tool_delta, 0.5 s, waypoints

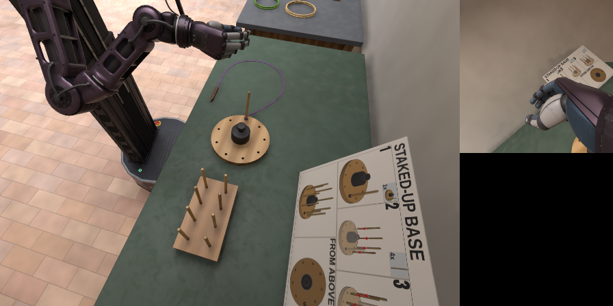R 30 276 491, 83 21 52, 53 -3 -85, 19, tips 12 23 105, 20 55 105, 5 55 105, -9 34 55, -18 33 50. Base. Camera 628, 1 86 52, 100 -1 0

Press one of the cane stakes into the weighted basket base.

R452523518515433458499t500500499i500500500m500500500l500500500 B500500500
